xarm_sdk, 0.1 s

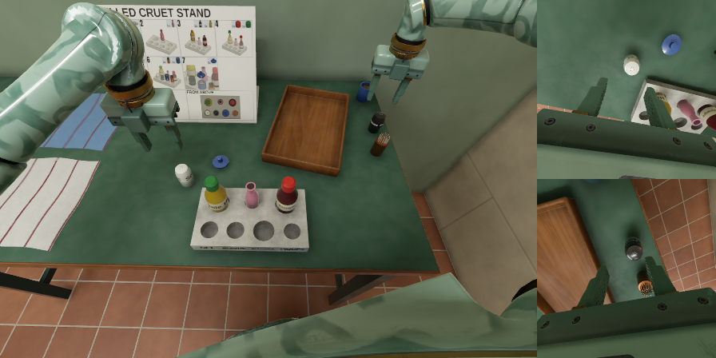R 591 -456 922, -1 -1 -100, -50 -87 1, 55. L 533 109 955, 0 0 -100, -25 -97 0, 56. Base. Head -15 56. Camera 148 -18 1328, 54 -14 -83, -26 -97 0
right.set_servo_cartesian([590.6, -455.8, 922.0, 179.2, 0.1, -29.9])
right.set_gripper_position(422)
left.set_servo_cartesian([532.8, 109.0, 955.2, -179.9, 0.1, -14.4])
left.set_gripper_position(429)
base.move(0.0, 0.0, 0.0)
head.move(-15.0, 56.0)

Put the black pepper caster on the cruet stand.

right.set_servo_cartesian([587.7, -461.2, 914.3, 179.1, 0.2, -34.9])
left.set_servo_cartesian([533.0, 109.1, 955.0, -179.9, 0.1, -14.4])
base.move(0.0, -0.1, 0.0)
